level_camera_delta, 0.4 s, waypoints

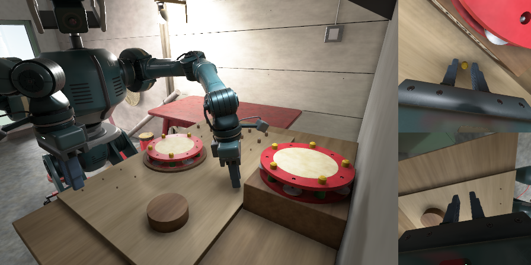R -271 256 372, 0 100 0, -80 0 60, 22. L 81 343 477, 17 99 -4, -17 -1 -98, 28. Base. Camera 376, -2 40 92, 100 5 0

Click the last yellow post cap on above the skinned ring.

R500500500499500499500 L500500500500500500472 B500500500
